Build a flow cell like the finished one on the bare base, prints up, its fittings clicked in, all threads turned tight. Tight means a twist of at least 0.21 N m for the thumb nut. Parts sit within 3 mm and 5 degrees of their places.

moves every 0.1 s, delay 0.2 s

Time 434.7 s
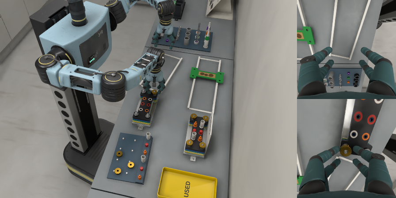C549 R511759495500600499400500503028t518478631i519522631m481523631r481477631e470688433 L526737559500600500403500523067t519541631i519459631m481459631r481541631e487693624

Rt500513493i500480490m500484491r500517491
Rt500525486i500462476m500468479r500532479
Rt500532480i500456466m500462470r500538469
R499499500500505500500t500531482i500457468m500471478r500529477
R499499500500512500500t500533481i500455466m500470476r500530476e501498502
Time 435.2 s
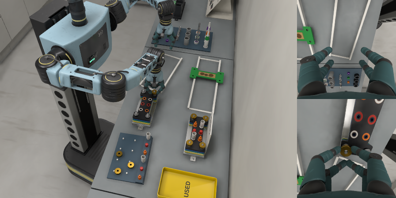C549 R512759495500600499400500503019t518482630i519517630m481505625r481495626e470689433 L526737559500600500403500523067t519541631i519459631m481459631r481541631e487693624

R500499500500519500500
R500499500500523499500
R500499500500524499500
R500499500500525499500
R500499500500522500500
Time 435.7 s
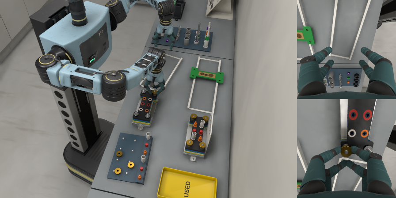C549 R513759495500600499403500523018t517482630i519517630m481505625r481495625e470688433 L526737559500600500403500523067t519541631i519459631m481459631r481541631e487693624

R499499502500496500500
R499499503
Rt499530483
hold
hold
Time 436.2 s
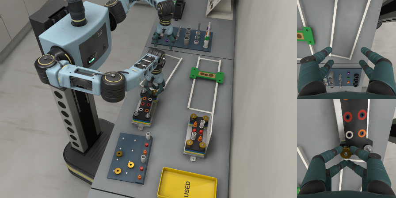C549 R512759494499600498405500532013t519485629i519514630m481505625r481495625e470689433 L526736559500600500403500523067t519541631i519459631m481459631r481541631e487693624

Ri500462469
R501499503499500500500t500516490i500467473m500467475r500533474
hold
Ri500466471
Rt499516491i500465470m500467473r500534472
